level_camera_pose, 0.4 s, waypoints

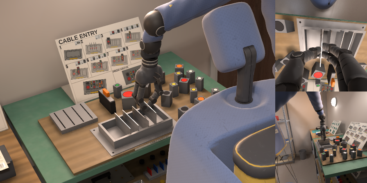R -25 980 1480, -9 100 -1, -86 -9 -50, 0, tips 0 -10 176, 15 10 177, -15 10 177. Camera 1972, -3 53 85, 100 7 0
R494745620491600499414491450000t500500500i500500500m500500500

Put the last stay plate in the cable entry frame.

R493745620492600497414492450000t500522489i500483492m500483491
